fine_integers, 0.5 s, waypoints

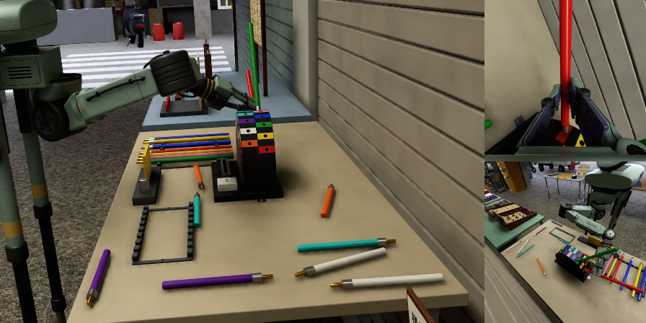R 754 260 975, 87 21 -45, 50 -38 78, 14. Base. Camera 587 -1487 1351, 7 95 -30, 100 -9 -4
75433,26022,97456,18873,14285,13372,1437,0,0,0

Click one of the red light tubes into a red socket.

75509,25513,97185,18893,14254,13363,0,-6,4,-4
